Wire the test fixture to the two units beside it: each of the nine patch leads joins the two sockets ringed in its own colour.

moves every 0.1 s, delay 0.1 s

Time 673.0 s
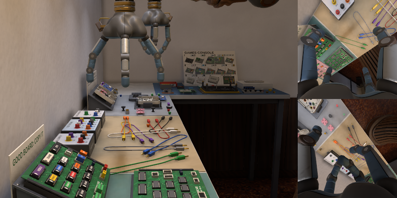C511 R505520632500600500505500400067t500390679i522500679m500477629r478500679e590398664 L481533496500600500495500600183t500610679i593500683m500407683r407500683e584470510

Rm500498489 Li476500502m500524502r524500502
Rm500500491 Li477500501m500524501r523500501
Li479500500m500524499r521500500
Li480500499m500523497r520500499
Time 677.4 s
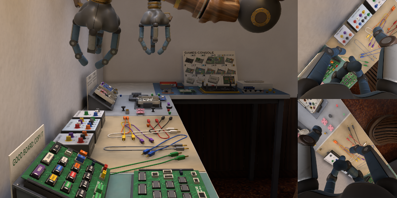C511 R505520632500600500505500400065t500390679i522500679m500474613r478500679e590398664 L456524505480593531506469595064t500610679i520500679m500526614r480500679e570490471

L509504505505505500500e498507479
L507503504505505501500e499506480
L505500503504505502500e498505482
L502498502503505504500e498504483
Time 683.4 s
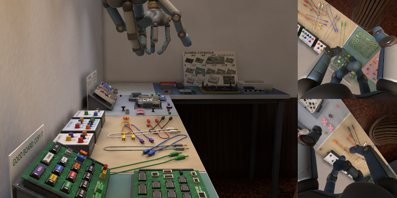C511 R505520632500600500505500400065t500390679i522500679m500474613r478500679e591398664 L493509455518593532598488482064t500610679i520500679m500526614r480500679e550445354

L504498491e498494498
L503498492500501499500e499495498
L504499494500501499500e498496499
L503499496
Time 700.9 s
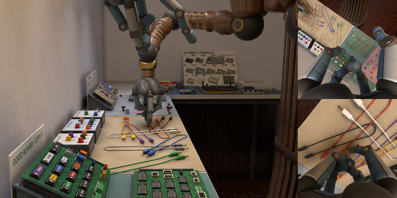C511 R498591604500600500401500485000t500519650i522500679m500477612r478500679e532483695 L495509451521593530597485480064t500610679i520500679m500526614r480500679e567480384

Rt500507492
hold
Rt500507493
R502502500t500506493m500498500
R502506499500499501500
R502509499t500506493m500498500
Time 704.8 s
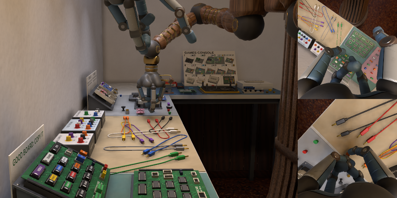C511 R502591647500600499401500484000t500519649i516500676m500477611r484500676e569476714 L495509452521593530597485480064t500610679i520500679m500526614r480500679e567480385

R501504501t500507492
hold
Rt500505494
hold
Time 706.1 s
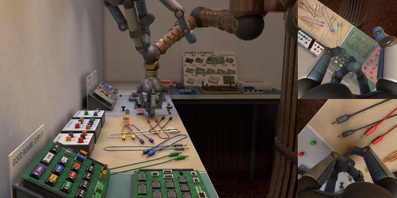C511 R502596649500600500401499484000t500519649i516500676m500477611r484500676e569479715 L495509451521593530597485480064t500610679i520500679m500526614r480500679e567480385

Rt500505494i503500502r497500502
Rm500497499
Ri503500502
Rt500505494i503500502r497500502
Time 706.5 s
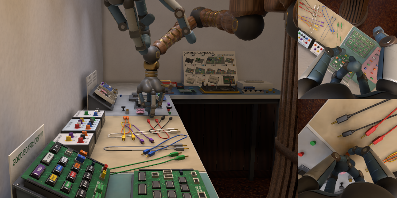C511 R502596649500600500401500484000t500519648i517500677m500477611r482500677e569479715 L495509451521593530597485480064t500610679i520500679m500526614r480500679e567480385

Ri503500502
Rt500506493i504500502m500498500r497500502
Ri505500502r496500502
Rr495500502
Ri506501502
Rt500507492r495501502
R501501500i504501502
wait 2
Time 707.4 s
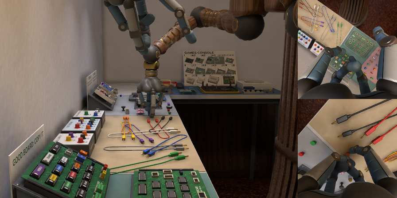C511 R502595649500600500401500484000t500520649i521500679m500478611r480500679e569479715 L495509451521593530597485480064t500610679i520500679m500526614r480500679e567480385

R501492500t500506492i498499500m500497503r501500500
R501480500
R501468500t500506493e504477497
R501461498500501499500i499500500e502472495
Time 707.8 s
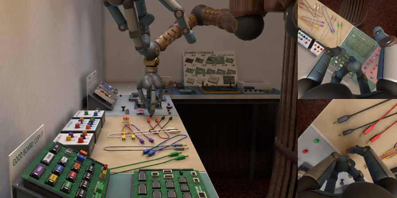C511 R502588649499600500401499484000t500519649i519500679m500477611r480500679e571473714 L494509452521593530597485480064t500610679i520500679m500526614r480500679e567480385

R497464489501506497500t500507494e489478492
R493473479501512495500e474485488
R490483473500515493500t500507494e464493485
R489489472499516492500t500507493e463499485
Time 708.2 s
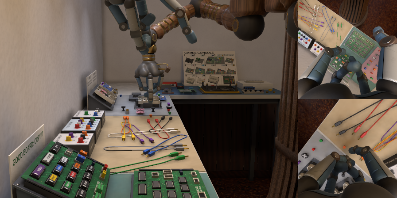C511 R500576642505600501400505497000t500519651i519500679m500477611r481500679e567466711 L495509451521593530597485480064t500610679i520500679m500526614r480500679e567480385

R490493473499517493500
R491494473499517493500t500507490
R491494474498516493500t500507490
R491494474498516493500
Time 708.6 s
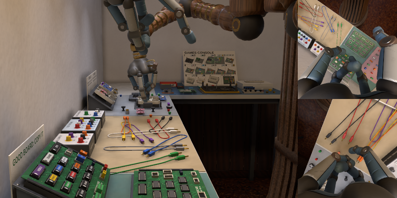C511 R495572628517598496405518525000t500520649i519500679m500477611r481500679e549467704 L495509451521593530597485480064t500610679i520500679m500526614r480500679e567480385

R491496474498516493500e476504487
R491498473497516494500
R491498474496516494500t500506493
R491499475496516494500t500506494
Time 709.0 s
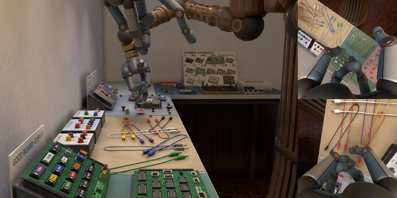C511 R490571616525596486416528547000t500519650i519500679m500477610r481500679e540470699 L494509451521593530597485480064t500610679i520500679m500526614r480500679e567480385

R491500475496517495500
R492501474495517495500m500498503e487511493
R492503475494516495500t500507493
R492504475494516495500t500507491
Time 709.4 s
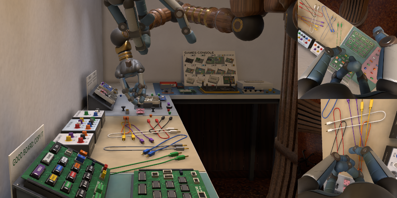C511 R487571606528593475431537562000t500519650i519500679m500477611r481500679e536473697 L495509451521593530597485480064t500610679i520500679m500526614r480500679e567480385

R492505475494517496500t500507490
R492505475494517496500
R492506475494516497500t500507492e494514497
R493508475494516497500e495515498
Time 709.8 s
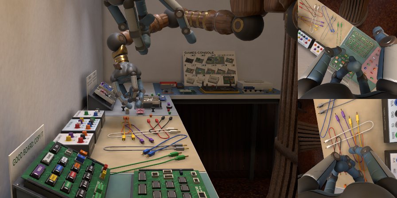C511 R482574592526587459455549575000t500519648i519500679m500477611r481500679e531481695 L495509451521593530597485480064t500610679i520500679m500526614r480500679e567480385

R493509475493516498500t500507493e497518500
R493510475493517498500t500507494e497518499
R493511475493517498500t500506494e499519501
R493512475492516499500e498520499
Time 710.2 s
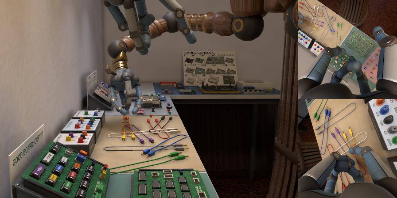C511 R478579580517582445477558578000t500519651i519500679m500477611r481500679e530489695 L495509451521593530597485480064t500610679i520500679m500526614r480500679e567480384

R493515476492516500500
R495518477493515500500t500507490
R496518482495512500500
R498519488496508501500t500507491
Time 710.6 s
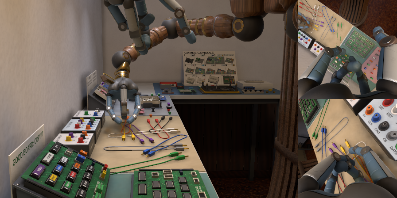C511 R475585570507576435493565576000t500519649i519500679m500477611r481500679e530494694 L495509451521593530597485480064t500610679i520500679m500526614r480500679e567480385

R500512495498504501500
R501505499
R501501500t500507493
R501500501t500507494
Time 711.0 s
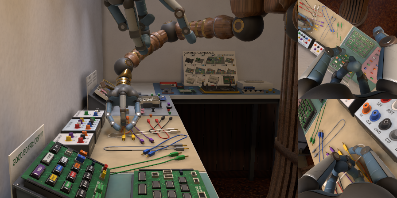C511 R474590568503575433497567574000t500519650i519500679m500476610r481500679e529498694 L495509451521593530597485480064t500610679i520500679m500526614r480500679e567480385

hold
Rt500507493
R501500500499501500500
R502504499497502500500t500507490
R504507499494503500500
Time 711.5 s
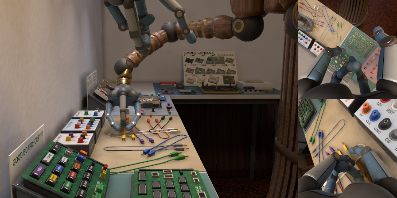C511 R474590568502574433498567574000t500519651i519500679m500477611r481500679e530500694 L495509451521593530597485480064t500610679i520500679m500526614r480500679e567480385

R504508498493503500500
R503508498493503500500
R502508495
R501507491t500507493e494506494
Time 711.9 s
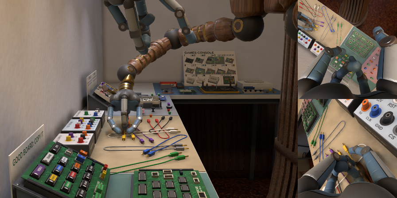C511 R475594566499567426501574567000t500519649i519500679m500477610r481500679e534510697 L495509451521593530597485480064t500610679i520500679m500526614r480500679e567480385

R501504488500500501500t500507494e489501490
R501502487t500506494r499500500e489499491
R501500487e488499490
R501499488e489498491
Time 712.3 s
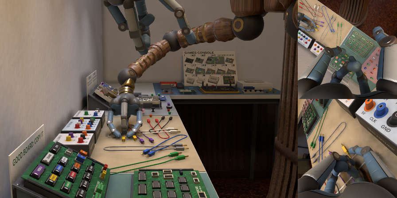C511 R475596561499567426501574567000t500519651i519500679m500477611r481500679e530509693 L495509451521593530597485480064t500610679i520500679m500526614r480500679e567480384

R501500492t500507491
Rt500507491
R501500501t500507491r499500501
hold
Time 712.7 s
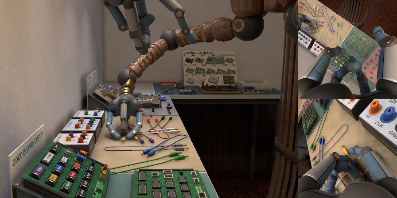C511 R475596558499567426500574567000t500519649i519500679m500477611r480500679e528509692 L495509451521593530597485480064t500610679i520500679m500526614r480500679e567480384

hold
Rt500507493r499500501
Ri490500499r497500501
Rt500506494i480500488r497500500
Ri480500488r516501493
Ri480500487r521501488
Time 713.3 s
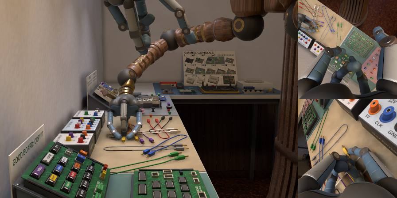C511 R475596558499567426500574567000t500519650i507500674m500477611r479499679e528509692 L495509451521593530597485480064t500610679i520500679m500526614r480500679e567480384

Rt500507491i482500486
Rt500507490i482500485
Rt500507491i481499484r514501492
Rr513502493
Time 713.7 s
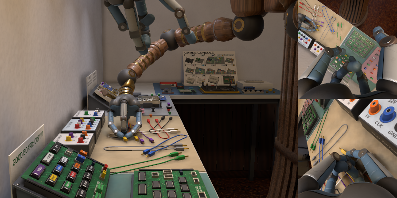C511 R475596558499567426500574567000t500519648i506501673m500477611r485499677e528509692 L495509451521593530597485480064t500610679i520500679m500526614r480500679e567480384

Ri480499484
Rt500507493
hold
hold
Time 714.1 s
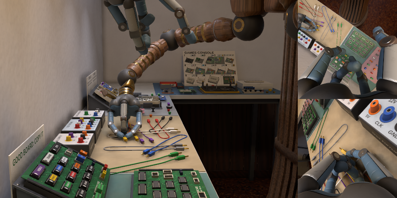C511 R475596558499567426500574567000t500519649i506501673m500476610r485499677e528509692 L495509451521593530597485480064t500610679i520500679m500526614r480500679e567480384

Rt500506494i510500501r491500500
Rr490500500
Rt500507491
Ri512500503
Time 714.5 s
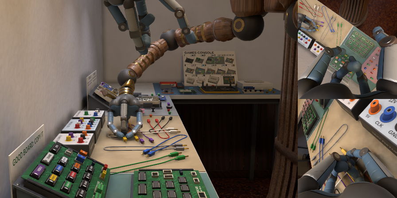C511 R475596558499567426500574567000t500519650i512501673m500477611r479499676e528509692 L495509451521593530597485480064t500610679i520500679m500526614r480500679e567480384

Ri508500503r499500501
Ri505500502r503501501
Rr507501501
Rt500507493r510502500
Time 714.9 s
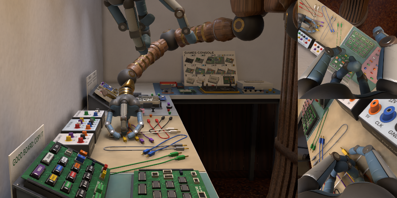C511 R475596558499567426500574567000t500519649i521501676m500477610r477498677e528509692 L495509451521593530597485480064t500610679i520500679m500526614r480500679e567480384

Rr511502498
Rt500506494i499500500r502500499
Rt500506494r497499499
Rr494499500
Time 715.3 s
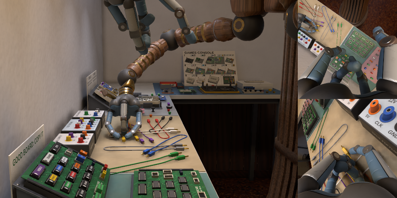C511 R475596558499567426500574567000t500519650i520501676m500477610r486500676e528509692 L495509451521593530597485480064t500610679i520500679m500526614r480500679e567480385

Rt500507491
R501499501i500500502r497500502
R501493502t500507491
R501487505501500500500i500499502
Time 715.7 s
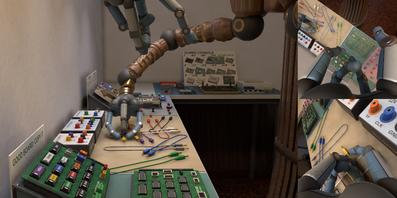C511 R475596558499567426500574567000t500519649i520501677m500477610r480499677e529508692 L495509451521593530597485480064t500610679i520500679m500526614r480500679e567480384

R501486512504501500500r500501501
R501488518506501500500t500507493
R501492518505501500500t500507494i500500501
R501496515504501500500t500506494r501500500
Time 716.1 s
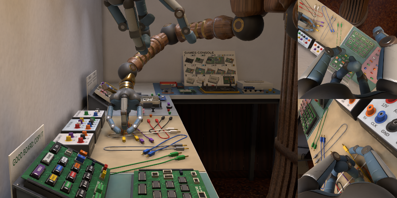C511 R475590564498572430501570572000t500519650i520500678m500476610r479500679e530498694 L495509451521593530597485480064t500610679i520500679m500526614r480500679e567480384

R501498510503500500500
R501499505i499500500
R501500502501500500500t500507491
Rt500507491
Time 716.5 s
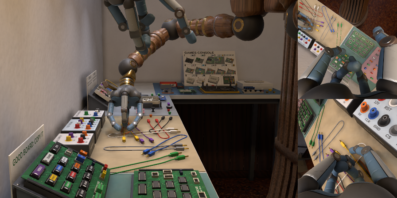C511 R475590568498574433502567574000t500519650i520500679m500477611r480500679e530495695 L495509451521593530597485480064t500610679i520500679m500526614r480500679e567480384

Rt500507491
hold
hold
R499499499502500501500t500507493
R498499497505501502500t500506494e484476485
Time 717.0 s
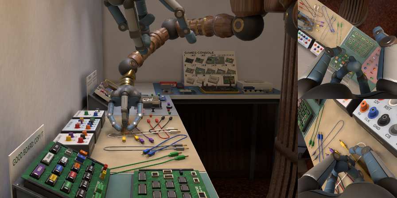C511 R475590568497575433502567574000t500519649i520500679m500476610r480500679e529493694 L495509451521593530597485480064t500610679i520500679m500526614r480500679e567480384

R497498494508502503500
R496498493510502504500t500507493
R496499492511502505500t500507493
R495500492510502505500t500507491
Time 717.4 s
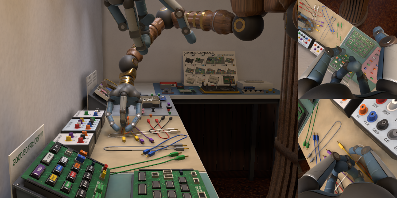C511 R473590566492582443501557582000t500519650i520500679m500477611r480500679e518473681 L495509451521593530597485480064t500610679i520500679m500526614r480500679e567480385

R496504494508502504500t500507490
R498508496506501503500t500507491e486490477
R500509499e492507492
R501508501e497515502
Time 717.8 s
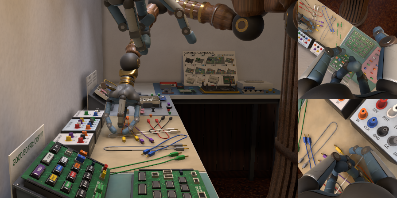C511 R471592563487587452500548588000t500520649i520500679m500477610r480500679e513465671 L495509451521593530597485480064t500610679i520500679m500526614r480500679e567480385

R501505502t500506493e500516506
R501502502t500506493e502516509
R499501508t500506494e506517515
R497501516e509513516
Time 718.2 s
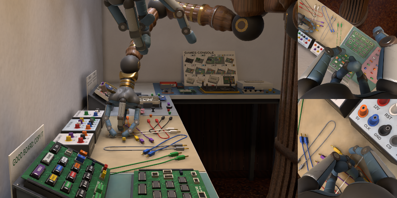C511 R471595563487587453500548588000t500519650i520500679m500476610r481498678e513470674 L495509451521593530597485480064t500610679i520500679m500526614r480500679e567480385

R497501522e510506514
R496500524t500507491e510503513
R496500524t500507491e511504514
R496500524t500507491e512506515
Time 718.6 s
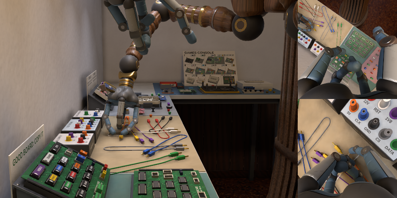C511 R469595572487587453500548588000t500519649i520500679m500477610r481497678e519473682 L495509451521593531597485480064t500610679i520500679m500526614r480500679e567480384

R497500522501500500500e511506514
R497499520e509505511
R500494512499499499500t500506493
R502488504497496498500
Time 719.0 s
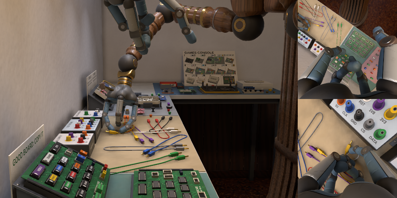C511 R467595581487587453500547588000t500519649i520500679m500476610r481498678e525475688 L495509451521593530597485480064t500610679i520500679m500526614r480500679e567480384

R504488500496494497500t500506494
R505492500495492495500
R505496500494491494500t500507494
R505497500494491495500t500507491
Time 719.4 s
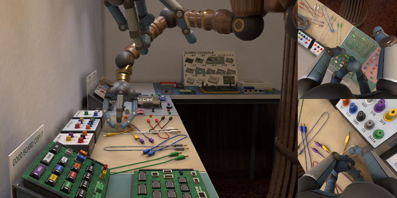C511 R469590581497585447494553585000t500519650i520500679m500477610r481500679e529486693 L495509451521593531597485480064t500610679i520500679m500526614r480500679e567480384

R504498500496493496500
R504499500497494497500
R503500499498496498500
hold
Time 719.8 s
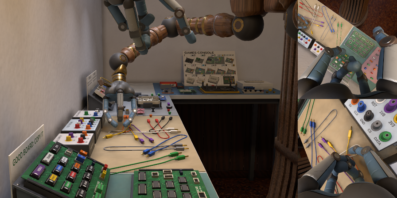C511 R471590581508581442488559580000t500520649i520500679m500477610r481500679e530494695 L495509451521593530597485480064t500610679i520500679m500526614r480500679e567480384

Rt500506493
Rt500506493
Rt500506494
Rt500507494
Rt500507494 Lt500493501
Rt500507491 Lt500471506
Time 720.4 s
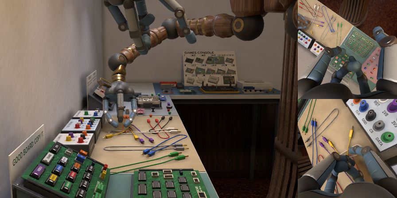C511 R471590581508581442488559580000t500519650i520500679m500477610r481500679e530494695 L495509451521593530597485480064t500610679i520500679m500526614r480500679e567480384

Lt500457507
Lt500466506
Lt500457497
Lt500457491
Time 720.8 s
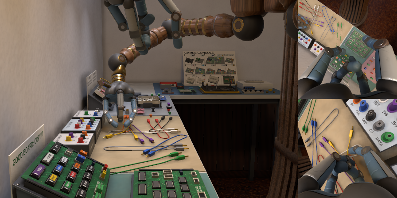C511 R471590581508581442488559580000t500520649i520500679m500477610r481500679e530494695 L495509451521593530597485480023t500569686i520500679m500526614r480500679e567480384

Rt500506493 Lt500459490
Rt500506493 Lt500468490
Rt500506494 Lt500473490
Lt500474488
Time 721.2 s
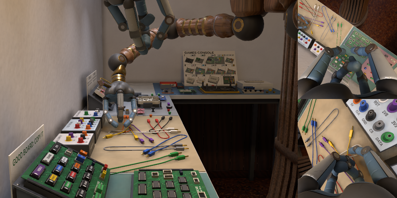C511 R471590581508581442488559580000t500519650i520500679m500476610r481500679e530494695 L495509451521593530597485480000t500520675i520500679m500526614r480500679e567480384

Lt500475486
Rt500507491 Lt500477485
Rt500507491 Lt500478483
Lt500482483
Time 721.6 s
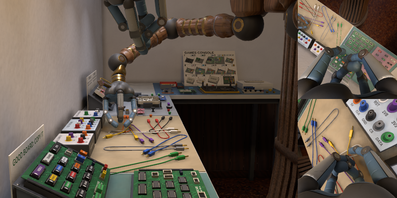C511 R471590581508581442488559580000t500519649i520500679m500477610r481500679e530494695 L495509451521593530597485480000t500489659i520500679m500526614r480500679e567480384

Lt500488487
L501499501t500491489
Rt500506493 L501499502t500492490
Rt500506493
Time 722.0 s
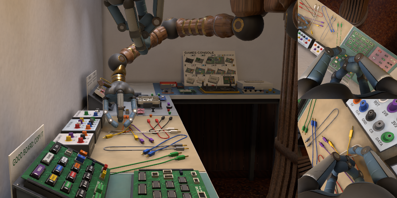C511 R471590581508581442488559580000t500519649i520500679m500476610r481500679e530494695 L494509451521593530597485480000t500481651i520500679m500523612r480500679e567480385

Rt500506494 Lt500493492
Rt500507494 Lt500493493
Rt500507494
R501496504500498500500t500507491 L500502505499502500500e494495503
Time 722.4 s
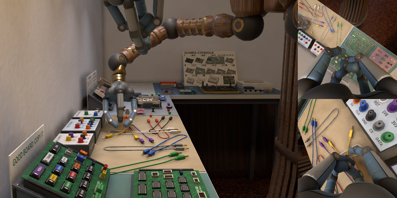C511 R471590581508581442488559580000t500519651i520500679m500477610r481500679e530494695 L494509452521593530597485480000t500482652i520500679m500523612r480500679e567480385

R502489510501494501500 L498507514499507499500e488486507
R503483517503490501500 L496513523498511498500t500492490e479477513
R504478522504486502500 L494517529496514497500e473472518
R505475526505484503500 L492519532496516497500e468470523
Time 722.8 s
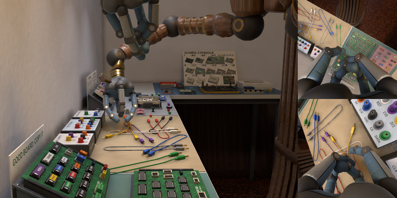C511 R472583588515583447476555580000t500520649i520500679m500477610r481500679e531490696 L493515460528593523592481465000t500481650i520500679m500523612r480500679e559470389

R505473527505483503500t500506493 L492520534496517497500e461483526
R506472527505482503500t500506494 L493520534496518498500t500493492e458496527
R505473526505482503500t500506494 L493521534496518498500e460491530
R505473526505483504500 L494520533495517499500t500493493e462487533
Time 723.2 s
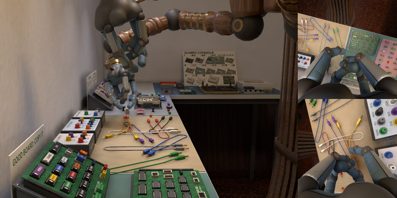C511 R474572600522588458452547574000t500519651i520500679m500476610r481500679e534481697 L489524475537593508578474443000t500481651i520500679m500523612r480500679e543464401

R506472527504483504500t500507493 L494520533495517499500t500493493e462496533
R507472527504482504500t500507491 L494520534495517499500e461506534
R506473526504482505500 L493520534495517500500e462508536
R506473526503483505500t500507491 L493520533495517500500t500492491e465507537
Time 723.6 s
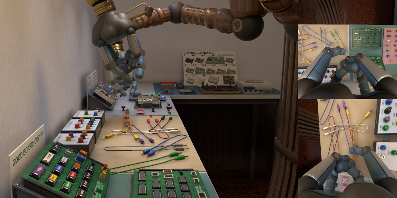C511 R477560612525592470431539561000t500520649i520500679m500477610r481500679e538472699 L486534489539592491560467427000t500481651i520500679m500523612r480500679e527464417

R507473526503483505500 L495520533495518500500t500493490e468497542
R507473526502482505500 L495520533495518501500e471492545
R507473526502482505500t500506493 L495519533495517501500e473499543
R507473526502483505500t500506494 L495519532496517501500e474509541
